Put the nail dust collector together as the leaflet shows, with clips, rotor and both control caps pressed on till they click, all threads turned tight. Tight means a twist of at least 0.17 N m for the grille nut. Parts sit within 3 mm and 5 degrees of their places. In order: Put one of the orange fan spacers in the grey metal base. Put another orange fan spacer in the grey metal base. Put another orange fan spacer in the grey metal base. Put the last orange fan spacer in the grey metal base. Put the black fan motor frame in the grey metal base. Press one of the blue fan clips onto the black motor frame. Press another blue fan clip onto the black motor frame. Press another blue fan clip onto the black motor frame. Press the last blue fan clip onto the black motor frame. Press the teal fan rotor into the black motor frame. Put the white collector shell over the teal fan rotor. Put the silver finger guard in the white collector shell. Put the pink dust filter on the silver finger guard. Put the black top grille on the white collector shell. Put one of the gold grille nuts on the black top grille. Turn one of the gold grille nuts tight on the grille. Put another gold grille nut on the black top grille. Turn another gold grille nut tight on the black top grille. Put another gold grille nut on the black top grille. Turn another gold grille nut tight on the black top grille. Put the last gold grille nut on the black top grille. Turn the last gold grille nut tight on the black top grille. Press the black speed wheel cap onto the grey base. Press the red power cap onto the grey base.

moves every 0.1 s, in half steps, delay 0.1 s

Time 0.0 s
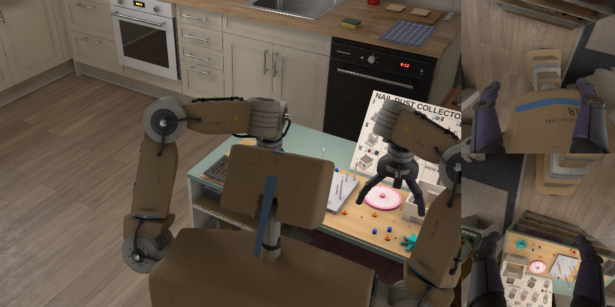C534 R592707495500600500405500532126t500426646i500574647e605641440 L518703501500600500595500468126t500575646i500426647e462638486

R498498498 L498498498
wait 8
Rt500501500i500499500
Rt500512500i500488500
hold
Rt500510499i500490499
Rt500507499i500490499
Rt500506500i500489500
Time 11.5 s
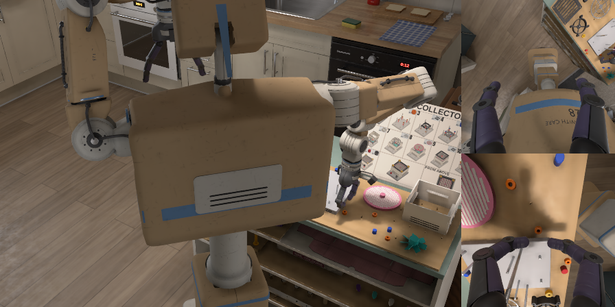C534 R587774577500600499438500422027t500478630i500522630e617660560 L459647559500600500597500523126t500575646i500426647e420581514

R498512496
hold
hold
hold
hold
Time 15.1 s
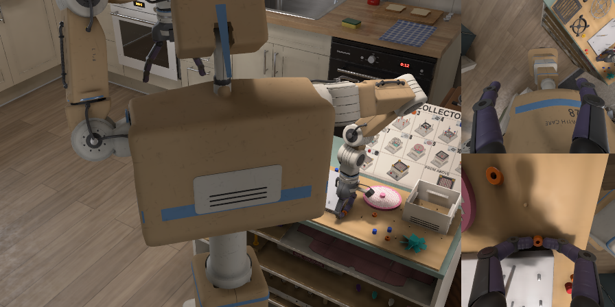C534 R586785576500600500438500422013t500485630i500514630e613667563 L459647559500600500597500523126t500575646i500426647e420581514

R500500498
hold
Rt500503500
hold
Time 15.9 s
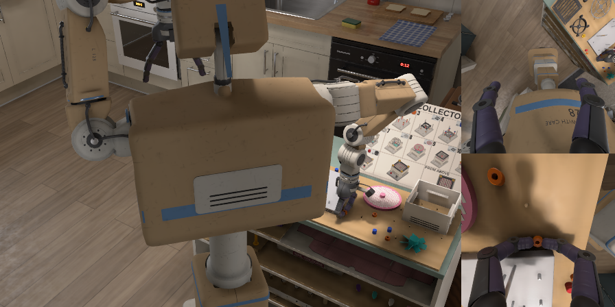C534 R587784577500600500438500422011t500485630i500513630e613667563 L459647559500600500597500523126t500575646i500426647e420581514

R500446506500516500500
R502428514500530500500
R504412522500544500500
R504404528500552500500
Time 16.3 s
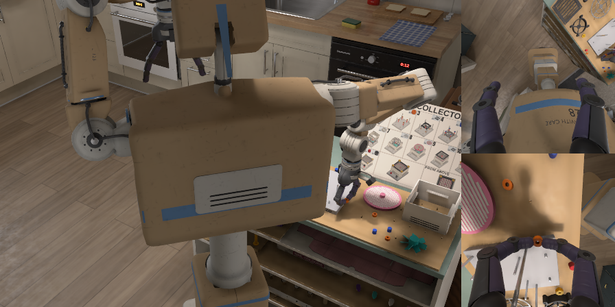C534 R587771579500600500425500433011t500485630i500513630e617661559 L459647559500600500597500523126t500575646i500426647e420581514

R506410530498556500500
R506428536498564500500t500504498
R505452540498572498500
R507476544498580498500
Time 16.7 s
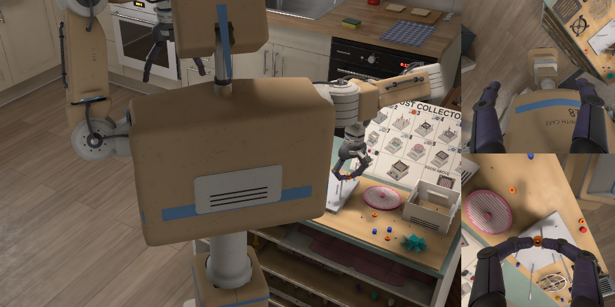C534 R589754587499600500404499473011t500486630i500513630e621654556 L459647559500600500597500523126t500575646i500426647e420581514

R507492546500582500500
R507504546500582500500
R507512546500582500500
R507518546500586498500e472510534
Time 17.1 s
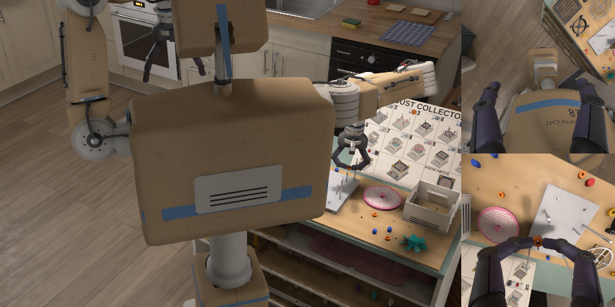C534 R591754598499600499406500534010t500486629i500513630e618655560 L459647559500600500597500523126t500575646i500426647e420581514

R507520546500586498500e470510534
R509520546502584498500
R507518542502580498500
R506516536502570500500
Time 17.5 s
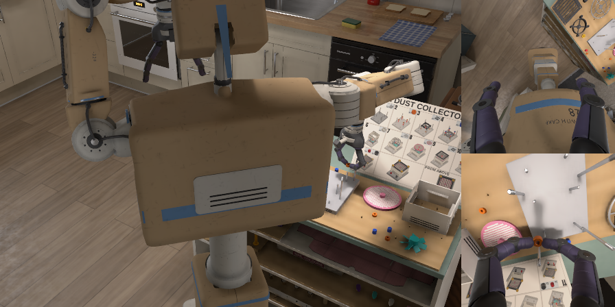C534 R593759608500600499445501584010t500486629i500513630e612658567 L459647559500600500597500523126t500575646i500426647e420581514

R506514528502556500500
R504512516502534500500
R500512506500516498500
R498506502
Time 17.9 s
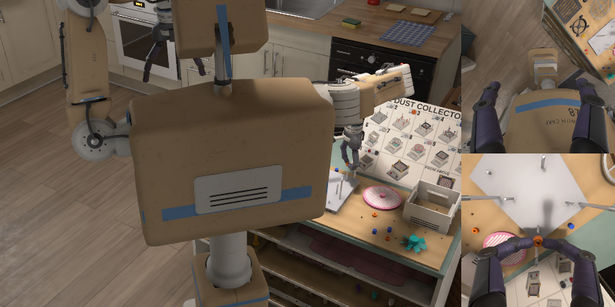C534 R595763614499600499478500598010t500486629i500513630e607662571 L459647559500600500597500523126t500575646i500426647e420581514

R498500498
R498496496502500500500
hold
hold
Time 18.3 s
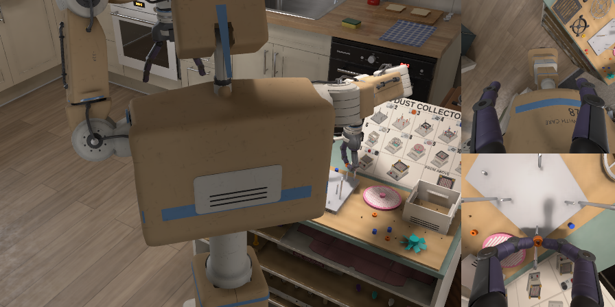C534 R594763614500600500480500598010t500486629i500513630e606662572 L459647559500600500597500523126t500575646i500426647e420581514

hold
hold
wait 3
R500510496
R502522494
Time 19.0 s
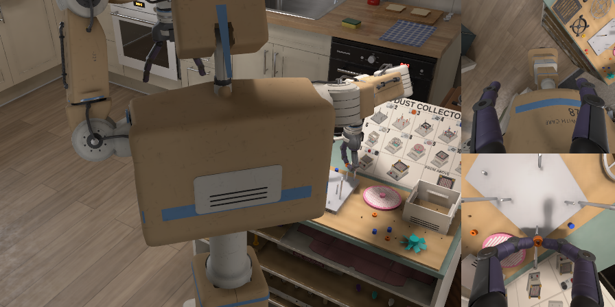C534 R594764614500600500479500598010t500486629i500513630e606662571 L459647559500600500597500523126t500575646i500426647e420581514

R502524494
R498522496
R498522496
R498524496
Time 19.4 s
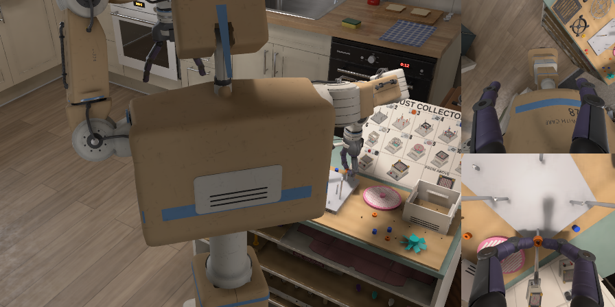C534 R595770614500600500479500598010t500486629i500513630e605666572 L459647559500600500597500523126t500575646i500426647e420581514

R498532496
R498538498
R500530498
R498518496
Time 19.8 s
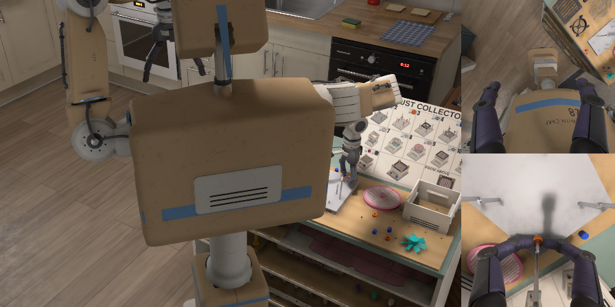C534 R595778614500600499479501598010t500486629i500513630e601671573 L459647559500600500597500523126t500575646i500426647e420581514

R498508496
hold
hold
hold
Rt500502499i500497499
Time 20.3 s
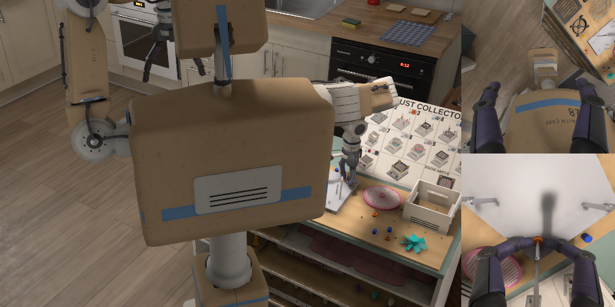C534 R595780614500600500479500598010t500486629i500513630e599673573 L459647559500600500597500523126t500575646i500426647e420581514

Rt500500501i500499500
Rt500498500i500502500
Rt500495500i500504500
Rt500492500i500508500
Rt500492501i500508501
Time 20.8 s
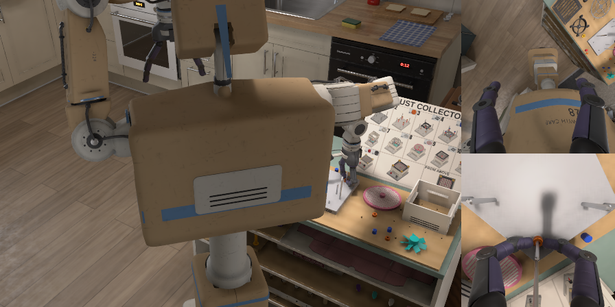C534 R595780614500600500479500598014t500484629i500515629e599673573 L459647559500600500597500523126t500575646i500426647e420581514

Rt500493502i500508502
Ri500506502
Ri500505502
hold
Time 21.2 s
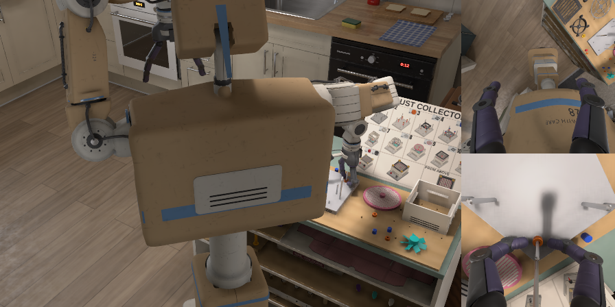C534 R595780614500600500479500598029t500476629i500522630e600673573 L459647559500600500597500523126t500575646i500426647e420581514

hold
Rt500500501
R498490496t500503500i500498500
R498472496t500506499i500494498
R494452492500494500500t500505498
R484436482500484500500t500503499i500495498e528454494
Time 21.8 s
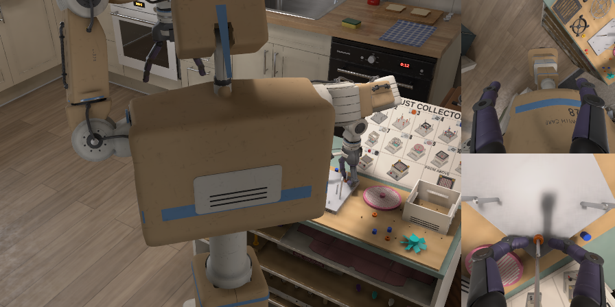C534 R595777614500600500479500598026t500479630i500521630e601671573 L459647559500600500597500523126t500575646i500426647e420581514

R472424470500470500500t500497501i500503502
R461416455500456500500
R451420445498446500500
R445432439498438500500
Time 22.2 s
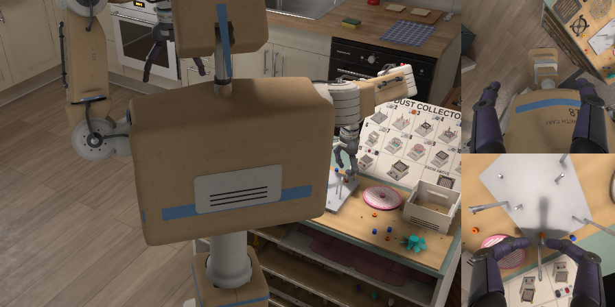C534 R589762608500600501459499591025t500479630i500520630e610660569 L459647559500600500597500523126t500575646i500426647e420581514

R441454433498430500500
R435480427498424502500
R433508427498424502500
R439534433498430500500
